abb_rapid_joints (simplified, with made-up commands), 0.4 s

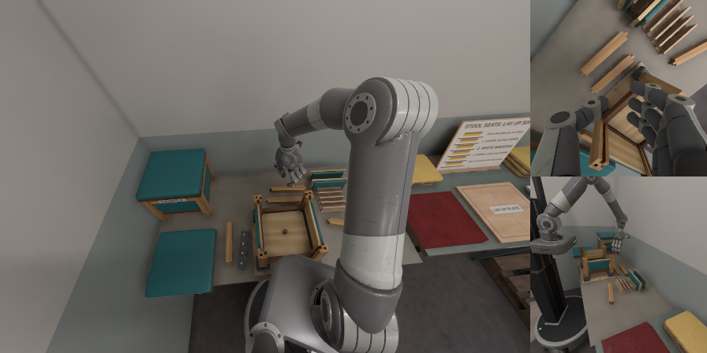R joints -14 37 19 102 -37 60 142, 524 237 247, -5 -13 -99, -38 -92 14, 33, tips 0 -29 176, 30 27 178, 0 27 178, -30 27 178. Torso joints 864. Base. Head 19 55. Camera 9 180 962, 55 18 -82, 32 -95 0
MoveAbsJ [-14.5,36.6,19.4,102.2,-36.9,60.0,141.6], v10, fine, tool0;
g_MoveTo 32.8;
Set_thumb [0.0,-29.2,175.7];
Set_index [30.3,26.9,178.1];
Set_middle [0.0,26.9,178.3];
Set_ring [-30.3,27.0,178.0];
Set_torso [863.6];
Set_base [0.0,0.0,0.0];
Set_head [18.6,54.6];

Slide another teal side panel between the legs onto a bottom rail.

MoveAbsJ [-11.8,41.2,15.9,96.4,-35.6,61.2,142.4], v200, fine, tool0;
g_MoveTo 32.7;
Set_thumb [0.0,-29.6,175.6];
Set_index [30.3,27.0,178.1];
Set_middle [0.0,27.0,178.2];
Set_ring [-30.3,27.1,178.0];
Set_base [-0.2,0.0,0.0];
